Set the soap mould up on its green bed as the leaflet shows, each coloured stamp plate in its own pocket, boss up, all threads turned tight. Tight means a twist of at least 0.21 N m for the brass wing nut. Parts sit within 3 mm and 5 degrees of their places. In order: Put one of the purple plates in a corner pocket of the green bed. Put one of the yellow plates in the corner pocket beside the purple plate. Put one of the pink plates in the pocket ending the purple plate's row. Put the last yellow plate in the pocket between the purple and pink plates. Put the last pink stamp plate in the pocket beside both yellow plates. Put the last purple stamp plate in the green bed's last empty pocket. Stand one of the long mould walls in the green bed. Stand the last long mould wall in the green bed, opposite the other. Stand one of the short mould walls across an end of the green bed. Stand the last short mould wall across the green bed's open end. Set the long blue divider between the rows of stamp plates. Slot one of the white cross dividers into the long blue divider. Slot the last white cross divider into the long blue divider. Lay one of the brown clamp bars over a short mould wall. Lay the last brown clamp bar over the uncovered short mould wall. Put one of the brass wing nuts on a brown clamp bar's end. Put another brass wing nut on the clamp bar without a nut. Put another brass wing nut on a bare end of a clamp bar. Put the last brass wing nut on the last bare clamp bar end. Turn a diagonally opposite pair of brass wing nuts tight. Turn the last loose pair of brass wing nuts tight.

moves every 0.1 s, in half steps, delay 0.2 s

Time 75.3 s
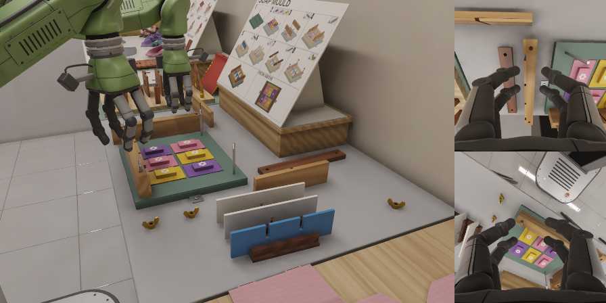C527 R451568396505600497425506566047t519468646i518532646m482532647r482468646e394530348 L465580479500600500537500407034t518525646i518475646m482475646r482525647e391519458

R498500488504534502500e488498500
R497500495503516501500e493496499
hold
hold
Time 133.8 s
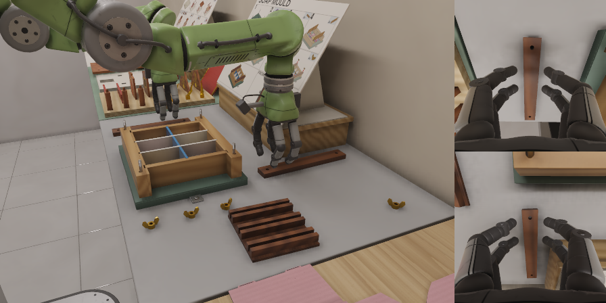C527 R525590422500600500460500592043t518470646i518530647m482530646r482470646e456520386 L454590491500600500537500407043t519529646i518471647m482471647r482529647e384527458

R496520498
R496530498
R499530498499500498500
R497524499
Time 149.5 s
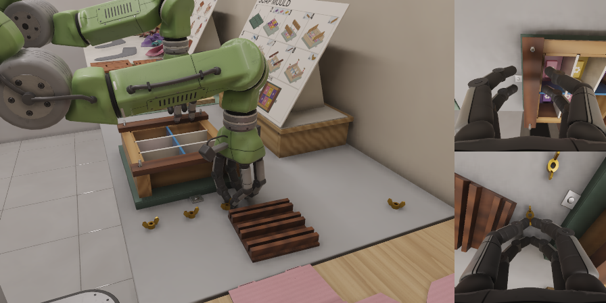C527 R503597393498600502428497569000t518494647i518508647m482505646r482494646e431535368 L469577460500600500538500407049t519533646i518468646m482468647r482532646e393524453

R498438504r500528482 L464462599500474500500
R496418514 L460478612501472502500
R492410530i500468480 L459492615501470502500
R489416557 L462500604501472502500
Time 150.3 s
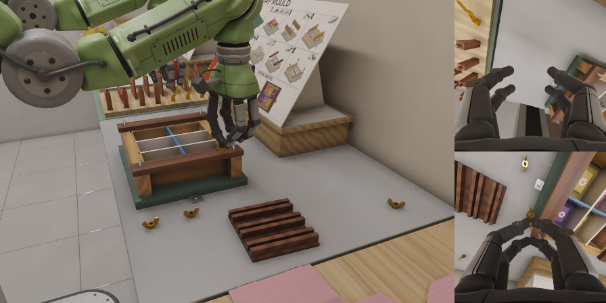C527 R501570407499600501428498569000t518495646i518507647m482504646r482494645e434529372 L455568497500600499567499426054t519535646i518465646m482465647r482535646e389520461

R477494617
R477498617 L499498498501500502500
R477498617
R477498617502498499500
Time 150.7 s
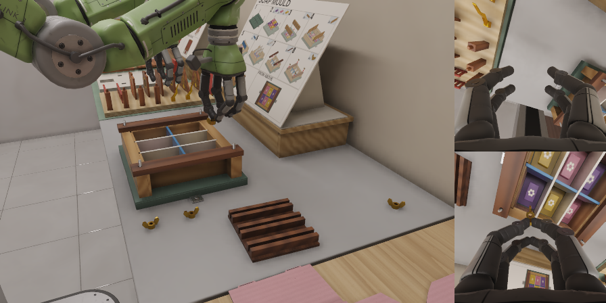C527 R495568431498600501427498569000t518495646i518507647m482504646r482494645e438526383 L454568501500600500569499428054t519535646i518465646m482465647r482535646e388520463

R477498614
R479496601
R482496586
R488498560
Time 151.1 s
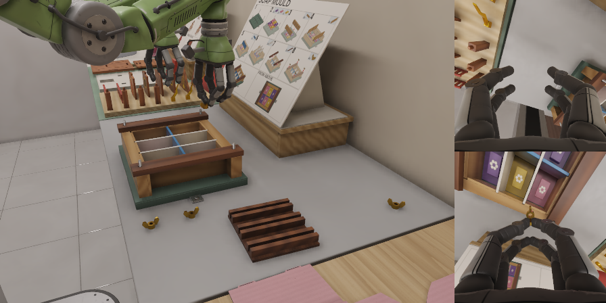C527 R490568456498600500427498568000t518495646i518507647m482504646r482494645e441521397 L454568501500600500569500428054t519535646i518465646m482465647r482535646e389520463

R492498534
R496498514
hold
hold
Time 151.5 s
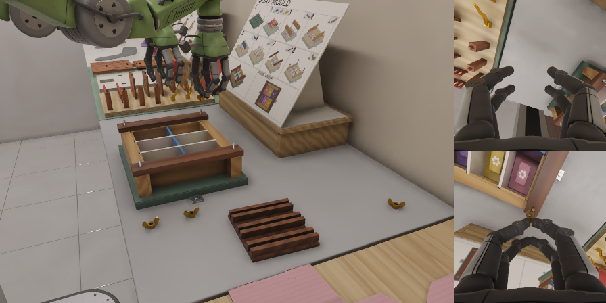C527 R488568467498600501427498568000t518495646i518507647m482504646r482494645e442516406 L454568501500600500569500428054t519535646i518465646m482465647r482535646e389520463

hold
hold
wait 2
R500498496
hold
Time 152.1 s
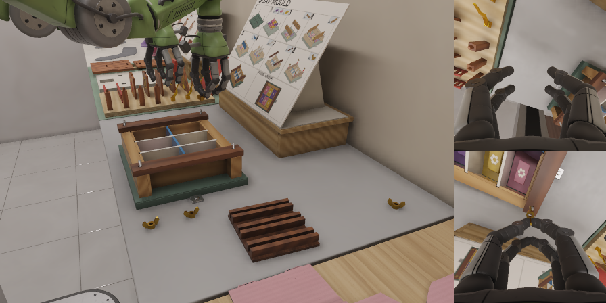C527 R488568468498600501427498568000t518495646i518507647m482504646r482494645e442516406 L454568501500600500569500428054t519535646i518465646m482465647r482535646e389520463

R500498496
hold
hold
R496506500500498500500
R490514503
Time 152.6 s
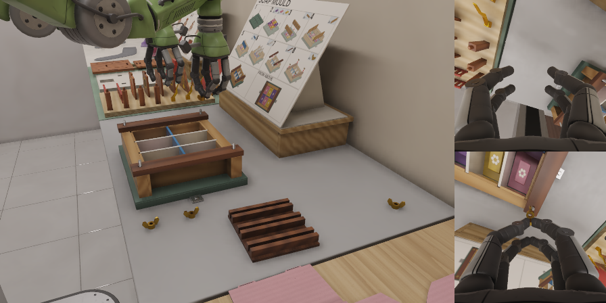C527 R488568468498600502427498568000t518495646i518507647m482504646r482494645e442516406 L454568501500600500569500428054t519535646i518465646m482465647r482535646e389520463

R490522503
R494526501501500502500
R496526498
R498522497
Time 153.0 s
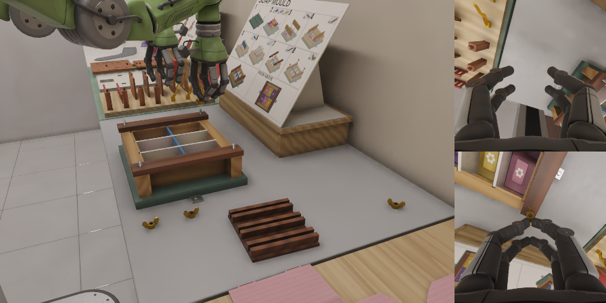C527 R487572469498600501426498567000t518495646i518507647m482504646r482494645e442516406 L454568501500600500569500428054t519535646i518465646m482465647r482535646e389520463

R498516497
R498508497
hold
R499500498
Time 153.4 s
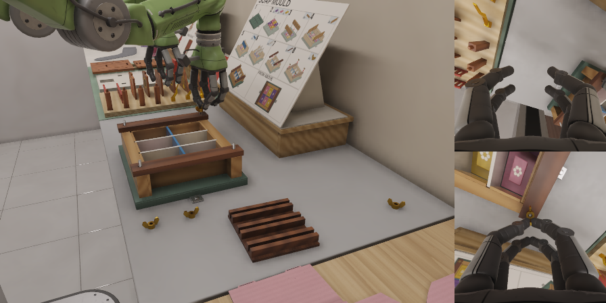C527 R487576469497600501426497567000t518495646i518507647m482504646r482494645e442517406 L454568501500600500569500428054t519535646i518465646m482465647r482535646e389520463

hold
hold
R498496497
hold
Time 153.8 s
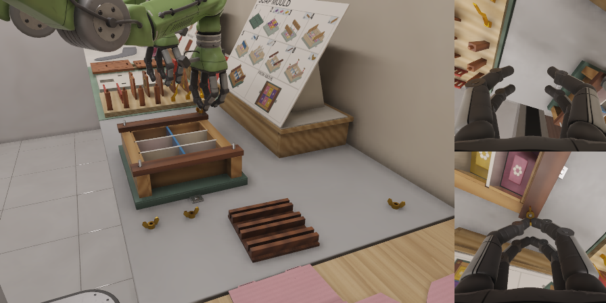C527 R487577469497600502426497567000t518495646i518507647m482504646r482494645e442517406 L454568501500600500569500428054t519535646i518465646m482465647r482535646e389520463

hold
Rt500511495i500482492m500485492r500515493
R498498497t500501500i500499500m500499500r500501500
Rt500499500i500501500m500501500r500499500
Rt500499500i500501500m500501500r500499500
Rt500498499i500501499m500501499r500499499
R499496498t500498499i500502499m500502499r500498499
R499488498500498500500t500491499i500508499m500509500r500491500
R502476495t500488500i500512500m500513501r500487501
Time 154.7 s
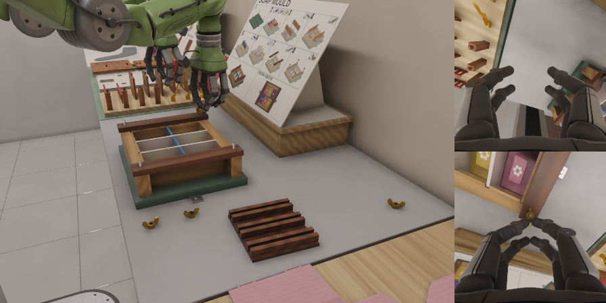C527 R487576469497600502426497567002t518492647i518510647m482507646r482492646e442517406 L454568501500600500569500428054t519535646i518465646m482465647r482535646e389520463

R509462483500490500500i500510500m500512501r500490501
R520454470500478500500
R537464447500460500500i500501500
R552480425499442498500
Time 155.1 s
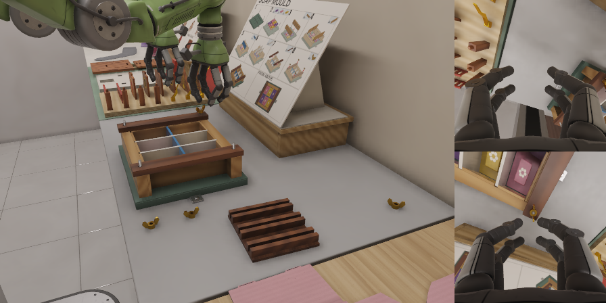C527 R488571467497600502423497563024t518480646i518520647m482519647r482481646e442517406 L454568501500600500569500428054t519535646i518465646m482465647r482535646e389520463

R565494408499430498500r500499500
R572500399499422498500
R574502396499420498500
R574502396499418498500
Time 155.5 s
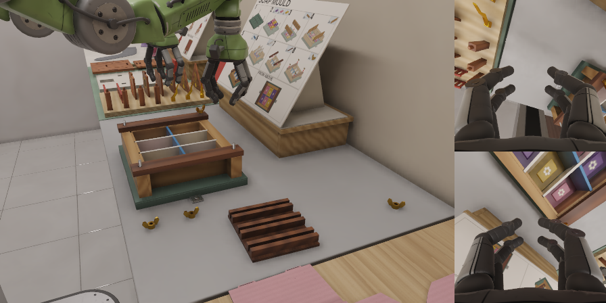C527 R501567451497600501403497524025t518479646i518521647m482521647r482479646e446517399 L454568501500600500569500428054t519535646i518465646m482465647r482535646e389520463

R572502397499418498500
R572502397501418497500
R572504397501418497500
R571504398501420497500
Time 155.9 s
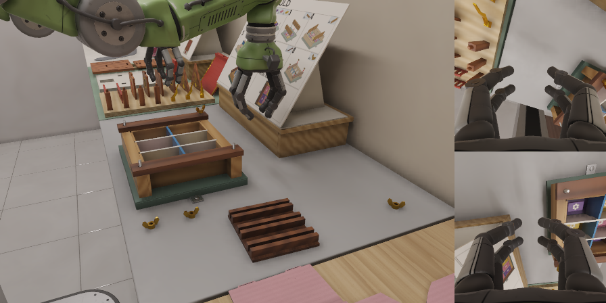C527 R515568432498600500404498473025t518479646i518521647m482521647r482479646e452516390 L454568501500600500569500428054t519535646i518465646m482465647r482535646e389520463

R567502407501426497500
R556500420501436497500
R539500443501454497500
R521502465499472498500
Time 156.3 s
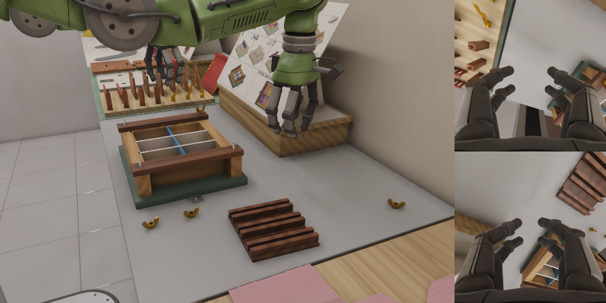C527 R533569409499600500439500421025t518479646i518521647m482521647r482479646e460512382 L454568501500600500569500428054t519535646i518465646m482465647r482535646e389520463

R509500483
R500500496499496498500
hold
hold
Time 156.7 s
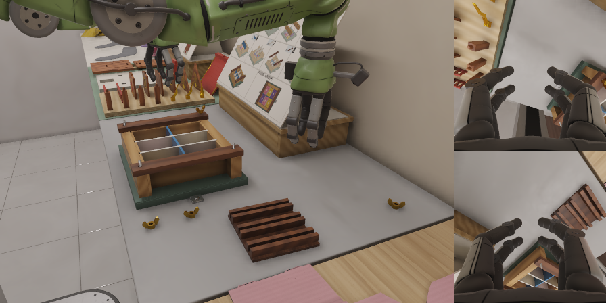C527 R537570403499600500454500411025t518479646i518521647m482521647r482479646e464510379 L454568501500600500569500428054t519535646i518465646m482465647r482535646e389520463

hold
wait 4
R496496500
hold
hold
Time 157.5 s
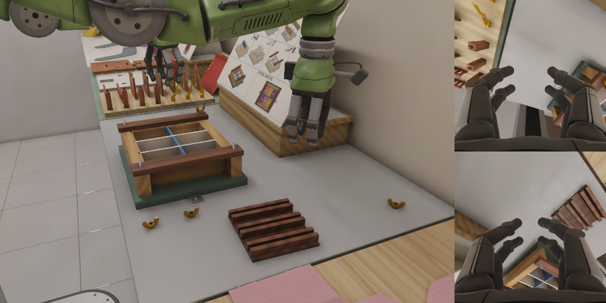C527 R537570403500600500455500411025t518479646i518521647m482521647r482479646e464510379 L454568501500600500569500428054t519535646i518465646m482465647r482535646e389520463

R497500499
hold
B506494500
B517485501
B529475501
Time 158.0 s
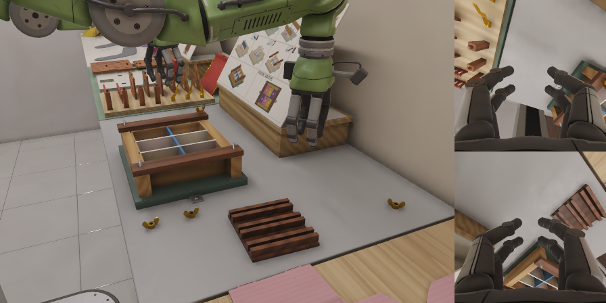C527 R537570403500600500455500411025t518479646i518521647m482521647r482479646e464510379 L454568501500600500569500428054t519535646i518465646m482465647r482535646e389520463

B537467501
B542463501
B542463502
B538467501
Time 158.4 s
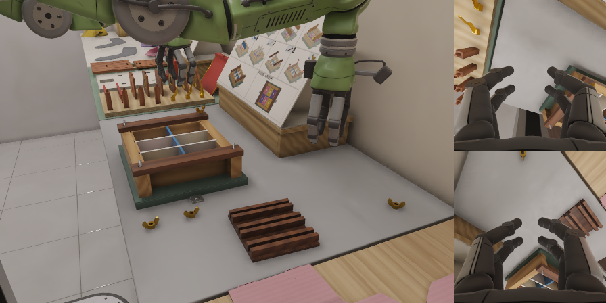C527 R549569399500600500455500411025t518479646i518521647m482521647r482479646e477510374 L466567497500600499570499428054t519535646i518465646m482465647r482535646e402520458

B529474501
B518484501
hold
hold
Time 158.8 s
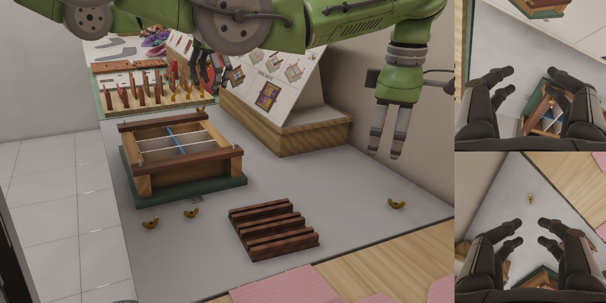C527 R572571392499600500455500411025t518479646i518521647m482521647r482479646e497510367 L489568489499600500570501428054t519535646i518465646m482465647r482535646e421520451

hold
L500500500
hold
hold
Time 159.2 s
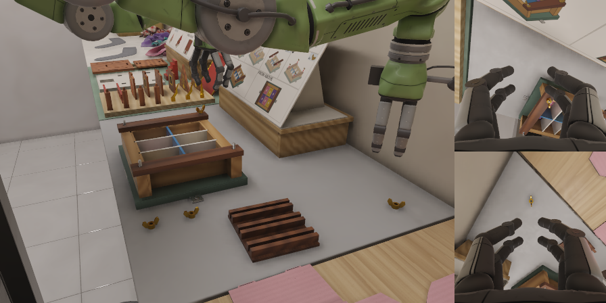C527 R571569392500600500455500411025t518479646i518521647m482521647r482479646e499510367 L488567489500600500570500429054t519535646i518465646m482465647r482535646e423520450

hold
hold
hold
hold
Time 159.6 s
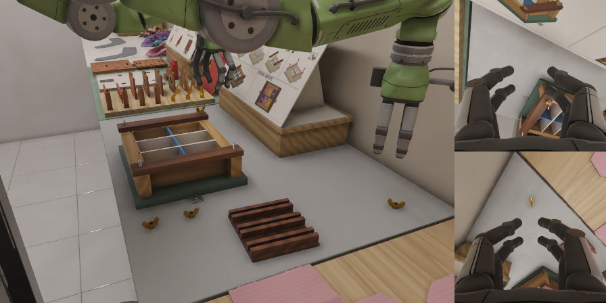C527 R573570392499600500455500411025t518479646i518521647m482521647r482479646e499510367 L490568489499600500570500428054t519535646i518465646m482465647r482535646e424520450

R497506495500502500500i500499500m500499500
R500520488t500504500i500495500m500495500r500504500
R501538490
R500552496t500504500r500504500
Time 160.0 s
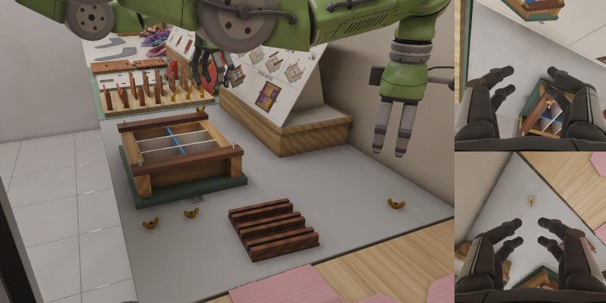C527 R572570392500600500455500411025t518479646i518521647m482521647r482479646e499510367 L489568489500600500570500428054t519535646i518465646m482465647r482535646e424520450

R499558498i500496499m500495499r500504499
R497556499t500507498i500489496m500489496r500511497
R496542500t500501500i500498500m500498500r500501500
R497526499t500499501i500503501m500504501r500498501
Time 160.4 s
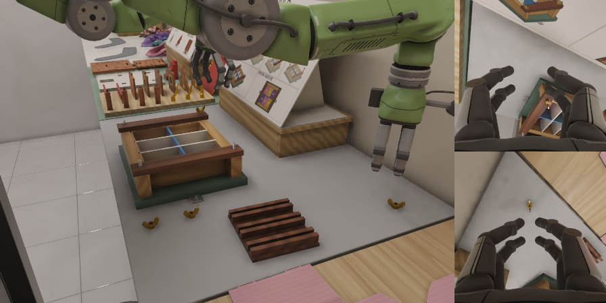C527 R573580390499600500454499411016t518484646i518516646m482516646r482483646e500512366 L489568489500600500570500428054t519535646i518465646m482465647r482535646e424520450

R497510499m500506502
hold
hold
hold
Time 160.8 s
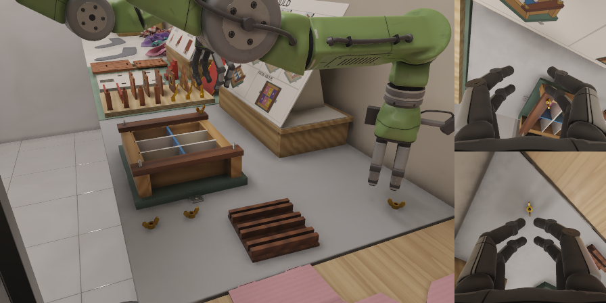C527 R573587390499600500454500411012t518485646i518513646m482514646r482486646e500513367 L489568489500600500570500428054t519535646i518465646m482465647r482535646e424520450

hold
R498512501
R498526501499498498500
R497538499
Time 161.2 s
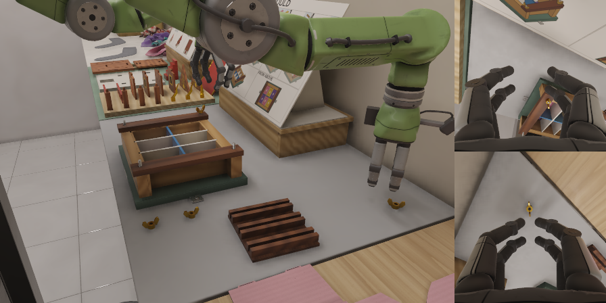C527 R573587391500600500454500411015t518485647i518515646m482515646r482484646e500513366 L489568489500600500570500428054t519535646i518465646m482465647r482535646e424520450

R499540498
R497532499
R497518499
R497508499
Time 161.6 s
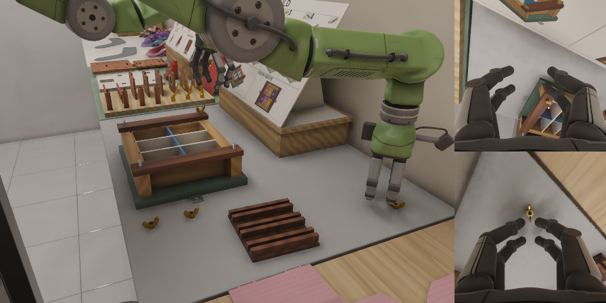C527 R573596391500600499455499411015t518485647i518515646m482515646r482484646e501513367 L489568489500600500570500428054t519535646i518465646m482465647r482535646e424520450

hold
hold
hold
hold
Rt500506500i500496500m500495500r500504500
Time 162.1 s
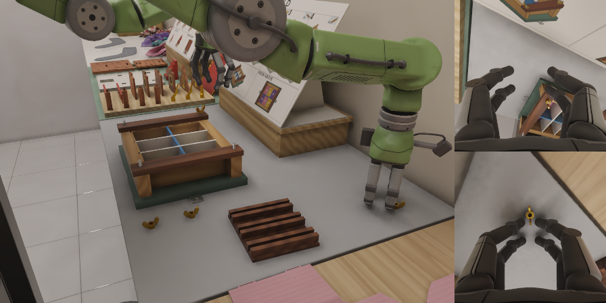C527 R573598391500600500455500411015t518485647i518515646m482515646r482484646e502513367 L489568489500600500570500428054t519535646i518465646m482465647r482535646e424520450

hold
Rt500506500i500496500m500495500r500504500
Rt500506500i500496500m500495500r500504500
Rt500505500i500496500m500495500r500504500
Rt500504500i500496500m500495500r500504500
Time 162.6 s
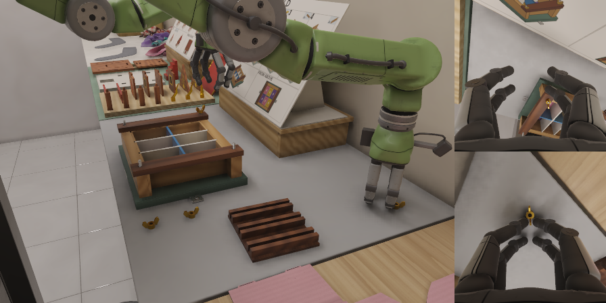C527 R573598391500600500455500411004t518491647i518512646m482511647r482488646e502513367 L489568489500600500570500428054t519535646i518465646m482465647r482535646e424520450

R497492499t500501499i500501500m500496500r500504500
R497484499m500497500r500504500
R494468501500502500500t500506497i500492497m500494497r500505497
R486450503500508500500t500514494i500479491m500482490r500517491
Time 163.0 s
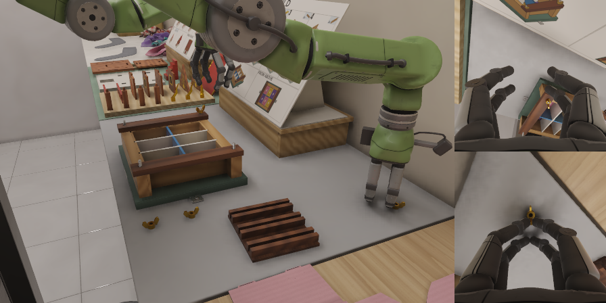C527 R573597391500600500455500411001t518494647i518511647m482506647r482492647e502513367 L489568489500600500570500428054t519535646i518465646m482465647r482535646e424520450

R469430511500518500500t500521489i500470483m500472482r500527483
R447414521501534502500t500522487i500468481m500470481r500529482
R425412531501550502500m500471481
R405420540499564503500
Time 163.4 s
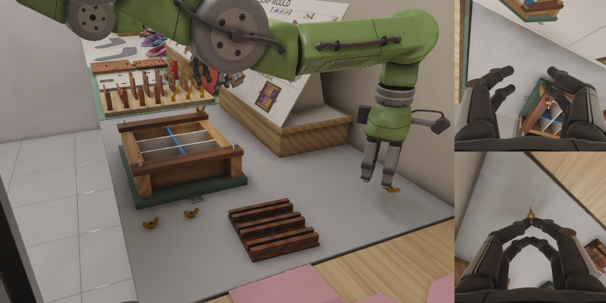C527 R569585392501600500447500415000t518497646i518509646m482504646r482494645e496516367 L489568489500600500570500428054t519535646i518465646m482465647r482535646e424520450

R394440544499572503500
R391460548499576503500
R391478548500576504500
R391490548500576504500
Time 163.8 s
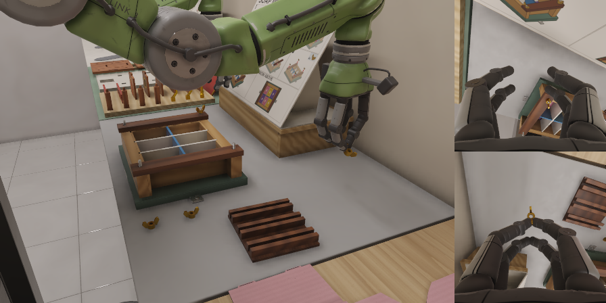C527 R549570400502600500414502449000t518497646i518509646m482504645r482494645e482521366 L489568489500600500570500428054t519535646i518465646m482465647r482535646e424520450

R390498546500576504500
R390502546500576504500
R398502544499570503500
R411502537499562503500
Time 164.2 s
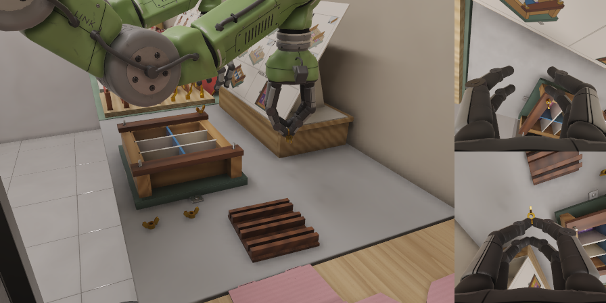C527 R526567410501600500400501502000t518497646i518509646m482504645r482494645e468527366 L489568489500600500570500428054t519535646i518465646m482465647r482535646e424520450

R431502528502548503500
R455500518502530503500
R475500509499516503500
hold
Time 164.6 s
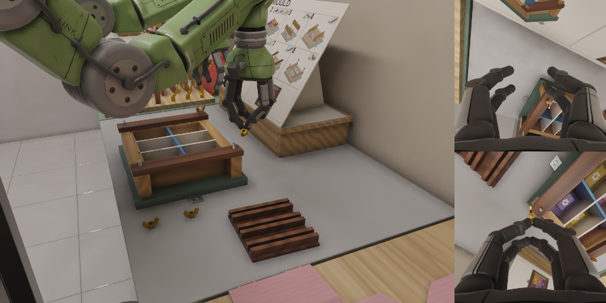C527 R509568417500600501409500541000t518497646i518509646m482504645r482494645e459530365 L489568489500600500570500428054t519535646i518465646m482465647r482535646e424520450

hold
hold
Re494482494
Re494482494
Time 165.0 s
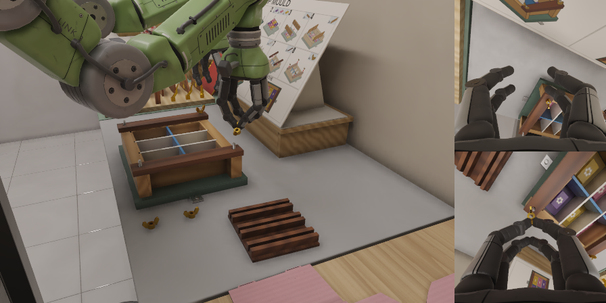C527 R507568418500600500411500545000t518497646i518509646m482504645r482494645e458531365 L489568489500600500570500428054t519535646i518465646m482465647r482535646e424520450

hold
R497500499
hold
R499494498502500499500
R498488497505500497500
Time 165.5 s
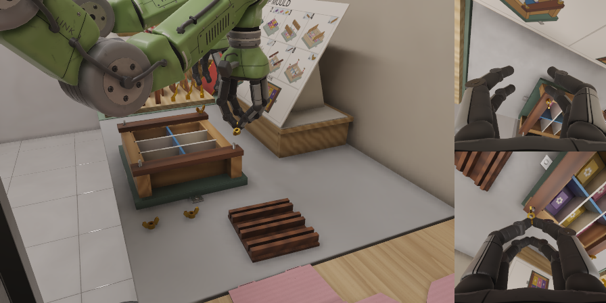C527 R507568418499600500411499545000t518497646i518509646m482504645r482494645e458530365 L489568489500600500570500428054t519535646i518465646m482465647r482535646e424520450

R497486495512500493500
R495490491519500489500
R495496491524500486500
R495504491524500486500
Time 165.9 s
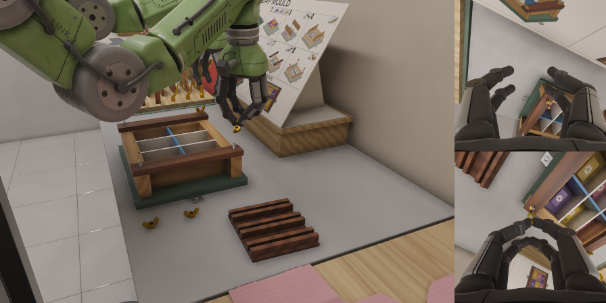C527 R507566418503600506411500545000t518497646i518509646m482504645r482494645e456531363 L489568489500600500570500428054t519535646i518465646m482465647r482535646e424520450

R496506493522500490500
R497506495517500493500
R498504497
R497504499
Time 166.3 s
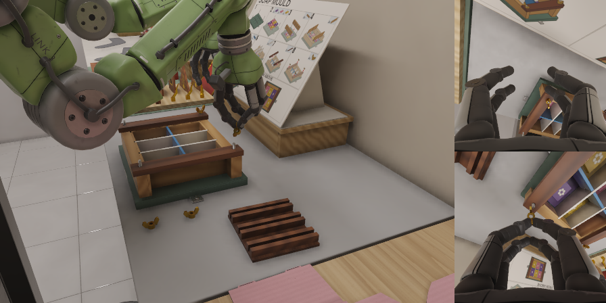C527 R506566417511597523411499545000t518497646i518509646m482504645r482494645e450537355 L489568489500600500570500428054t519535646i518465646m482465647r482535646e424520450

Re492484493
Re492484493
Re494488494
Re493488495
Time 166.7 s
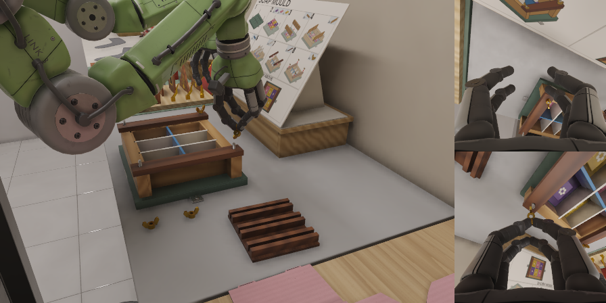C527 R506567417512596524411499545000t518497646i518509646m482504645r482494645e448537353 L489568489500600500570500428054t519535646i518465646m482465647r482535646e424520450

Re493488495
Re493488495
Re493488495
Re493488495
Re493488495
Re493488495
Rt500520488i500468480e493488495
R501498497
Re495488496
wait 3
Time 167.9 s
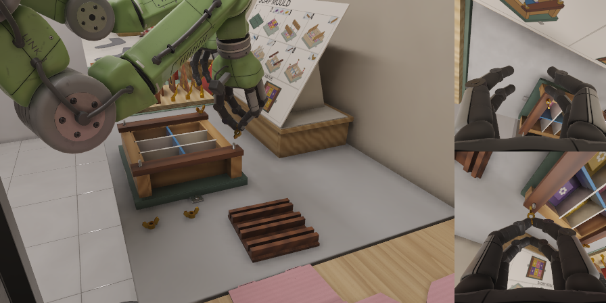C527 R507567417512596524411499545000t518497646i518509646m482504645r482494645e448537353 L489568489500600500570500428054t519535646i518465646m482465647r482535646e424520450

R495508503494502501500
R492516509486502503500
R493522511486500503500
R497524506492500502500
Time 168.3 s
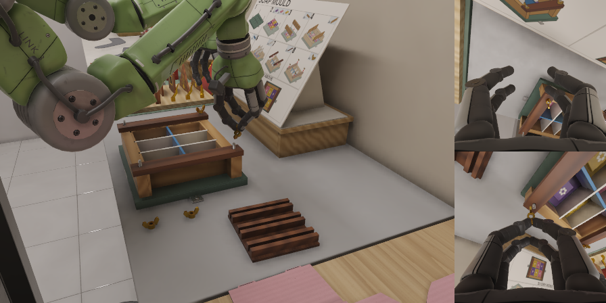C527 R506568417511597523411500545000t518497646i518509646m482504645r482494645e448536353 L489568489500600500570500428054t519535646i518465646m482465647r482535646e424520450

R498526501496500500500
R496526498
R496524493
R494520490
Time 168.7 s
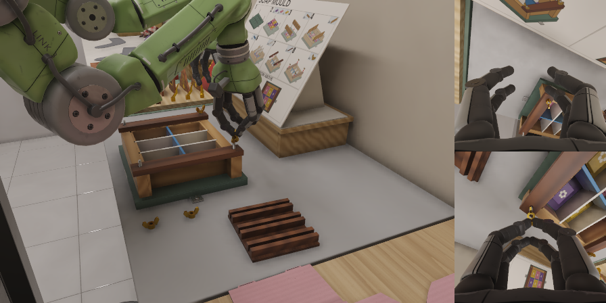C527 R506572419510598516411502545000t518497646i518509646m482504645r482494645e450536356 L489568489500600500570500428054t519535646i518465646m482465647r482535646e424520450

R494518490
hold
hold
hold
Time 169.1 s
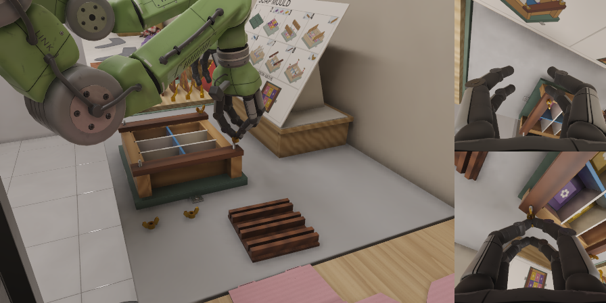C527 R506574420511598515411503545000t517497645i518509646m482504645r482494645e450536356 L489568489500600500570500429054t519535646i518465646m482465647r482535646e424520450

R492514486
hold
hold
R496500493
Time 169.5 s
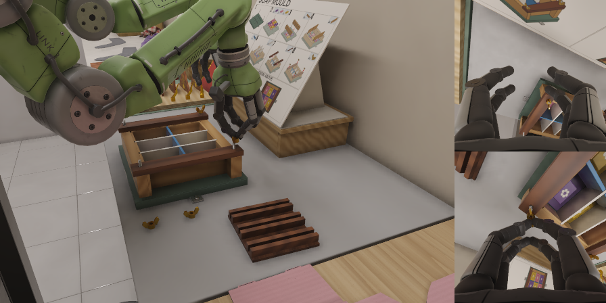C527 R506574420511598515411502545000t517497645i518509646m482504645r482494645e450536356 L489568489500600500570500428054t519535646i518465646m482465647r482535646e424520450

R498484497500500500500
R499480498
R500482500
R498490501502500499500
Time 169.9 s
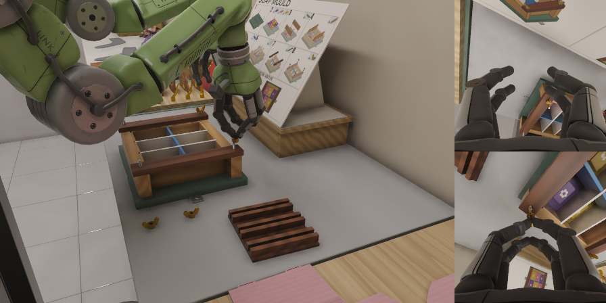C527 R506573420510598515411502546000t517497646i518509646m482504645r482494645e450536356 L489568489500600500570500428054t519535646i518465646m482465647r482535646e424520450

hold
hold
hold
hold
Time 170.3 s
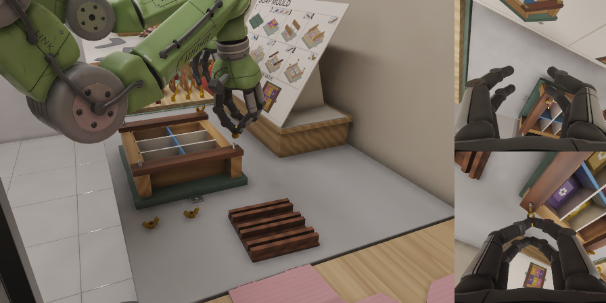C527 R506570420511598516411503545000t518497646i518509646m482504645r482494645e450536357 L489568489500600500570500428054t519535646i518465646m482465647r482535646e424520450

R498502497484500509500
R497504495469502518500
R499502498468502520500
R500502500473500518500
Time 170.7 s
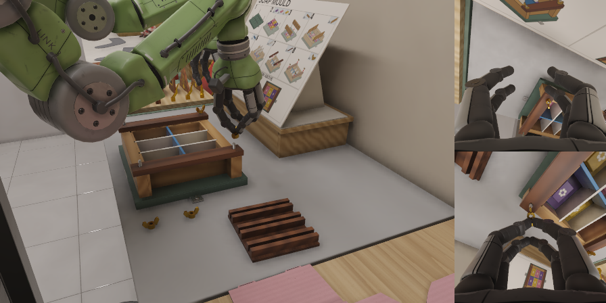C527 R506571419509599512411502545000t518497646i518509646m482504645r482494645e452535358 L489568489500600500570500428054t519535646i518465646m482465647r482535646e424520450

R499502498481500511500
R496504498490500506500
R496510498i501468481
R498516497
